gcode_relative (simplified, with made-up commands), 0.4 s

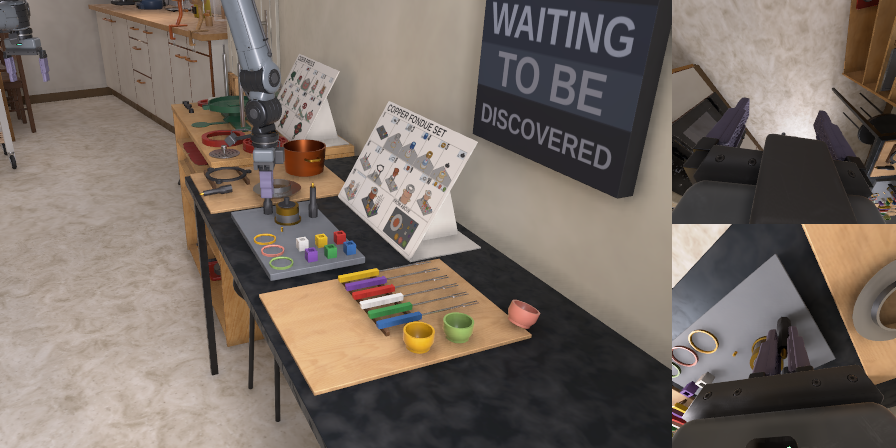R 90 -631 80, 0 0 -100, 89 46 0, 15. L 181 349 261, 0 0 -100, 50 -87 0, 94. Base. Camera -1086 -1457 633, 80 43 -41, 47 -88 1

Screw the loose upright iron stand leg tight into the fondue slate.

T1 G91 G1 X0.0 Y0.0 Z0.0 A0.0 B0.0 C0.0 S30.3
